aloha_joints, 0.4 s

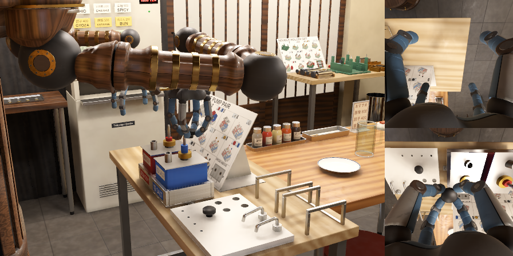R joints 24 83 -86 120 86 -96 50, 514 28 229, 0 0 -100, 71 71 0, 33, tips 0 -25 178, 27 0 178, 0 27 179, -26 0 179. L joints 93 87 -93 115 86 -88 -23, 498 570 194, 1 -1 -100, -70 71 -1, 176, tips 0 98 179, 97 0 179, 0 -98 179, -98 0 179. Torso joints 323. Base. Camera -26 -1191 639, 39 87 -29, 91 -42 -2
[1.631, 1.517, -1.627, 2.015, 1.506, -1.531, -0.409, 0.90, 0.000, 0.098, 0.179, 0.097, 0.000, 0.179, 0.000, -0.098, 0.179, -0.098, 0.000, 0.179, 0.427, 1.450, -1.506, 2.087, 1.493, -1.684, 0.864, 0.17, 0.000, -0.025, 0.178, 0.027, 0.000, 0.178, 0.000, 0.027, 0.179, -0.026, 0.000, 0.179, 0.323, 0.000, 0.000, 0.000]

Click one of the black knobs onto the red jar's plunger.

[1.632, 1.518, -1.626, 2.017, 1.507, -1.531, -0.409, 0.90, 0.000, 0.098, 0.179, 0.098, 0.000, 0.179, 0.001, -0.098, 0.179, -0.098, 0.001, 0.179, 0.218, 1.486, -1.473, 1.913, 1.517, -1.685, 0.899, 0.09, 0.000, -0.007, 0.168, 0.000, 0.000, 0.163, -0.001, -0.002, 0.162, 0.003, 0.000, 0.162, 0.322, 0.000, 0.000, 0.000]
